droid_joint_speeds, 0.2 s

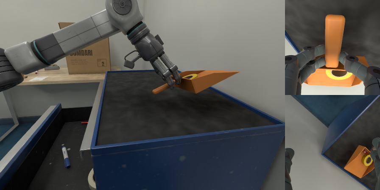R joints 157 27 -104 88 138 -104 -29, 526 -113 1261, 0 0 -100, 0 100 0, 126, tips 0 -75 146, 12 74 147, -12 74 147. L joints 86 42 -55 91 -93 78 92, 651 95 1040, 31 -52 -80, 69 70 -18, 17, tips 0 17 145, 12 -17 146, -12 -17 146. Torso joints 179. Camera 262 -63 1159, 77 52 -37, 56 -83 1

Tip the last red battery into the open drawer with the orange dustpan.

[0.00, 0.00, 0.00, 0.00, 0.00, 0.00, 0.00, 0.00, 0.000, 0.000, 0.000, 0.000, 0.000, 0.000, 0.000, 0.000, 0.000, 0.43, -0.25, -0.27, -0.16, -0.25, 0.64, 0.28, 0.98, 0.000, 0.000, 0.000, 0.000, 0.000, 0.000, 0.000, 0.000, 0.000, 0.000]
